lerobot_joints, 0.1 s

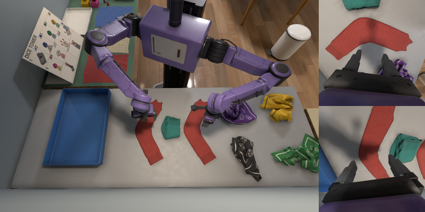R joints 113 10 68 85 -39 -90 65, 491 23 911, 1 -1 -100, -50 87 -1, 92. L joints 126 89 57 134 56 112 -76, 362 324 897, 0 0 -100, -99 -10 0, 60. Torso joints 675. Base. Camera 746 230 1757, -38 -18 -91, -40 91 -1
{"right_j1.pos": 112.6, "right_j2.pos": 9.8, "right_j3.pos": 68.1, "right_j4.pos": 85.4, "right_j5.pos": -39.4, "right_j6.pos": -90.1, "right_j7.pos": 65.0, "right_grip.pos": 98, "left_j1.pos": 126.3, "left_j2.pos": 89.4, "left_j3.pos": 56.6, "left_j4.pos": 133.8, "left_j5.pos": 55.5, "left_j6.pos": 112.3, "left_j7.pos": -76.4, "left_grip.pos": 64, "t1.pos": 675.1, "forward.pos": 0.0, "left.pos": 0.0, "turn_left.pos": 0.0}

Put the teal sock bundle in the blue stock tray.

{"right_j1.pos": 111.9, "right_j2.pos": 2.3, "right_j3.pos": 68.2, "right_j4.pos": 80.7, "right_j5.pos": -38.4, "right_j6.pos": -89.7, "right_j7.pos": 69.6, "right_grip.pos": 98, "left_j1.pos": 126.2, "left_j2.pos": 89.5, "left_j3.pos": 56.5, "left_j4.pos": 133.8, "left_j5.pos": 55.5, "left_j6.pos": 112.1, "left_j7.pos": -76.3, "left_grip.pos": 64, "t1.pos": 676.0, "forward.pos": 0.0, "left.pos": 0.0, "turn_left.pos": 0.0}
